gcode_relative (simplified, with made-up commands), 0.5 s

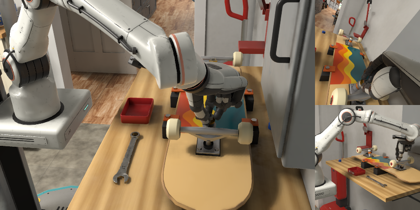R 642 -200 142, 5 25 -97, 52 82 23, 8, tips 22 52 176, 34 80 178, 8 81 178, -15 61 80, -31 59 72. Base. Camera 647 -903 573, -16 85 -50, 99 16 -4

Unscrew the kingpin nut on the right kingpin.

G91 G1 X0.4 Y0.0 Z0.3 A-0.1 B-3.9 C17.9 S0.0
M100 (thumb) -0.6 -0.8 0.9
